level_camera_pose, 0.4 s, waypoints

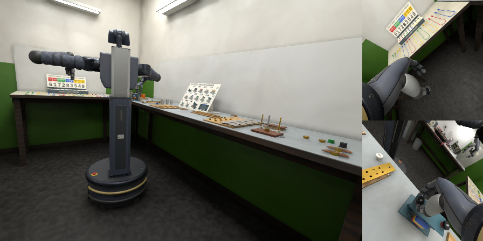R -507 97 2058, -2 100 -1, -54 -2 -84, 21, tips 15 26 125, 24 63 126, 6 62 126, -10 40 66, -21 39 60. L -1064 -1 1672, 0 100 0, 54 0 -84, 42, tips 15 -18 125, 24 -75 125, 6 -76 125, -10 -40 66, -21 -39 59. Base. Camera 1025, 2 19 98, 100 -8 0
R373524765498600499446498416021t500500500i500500500m500500500r500500500l500500500 L234500668500600500554500416042t500500500i500500500m500500500r500500500l500500500 B500500500

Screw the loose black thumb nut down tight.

R374524765499600500403499477004t501510498i499497499m500496498r500500497l500500497 L234499668500600500554500416042
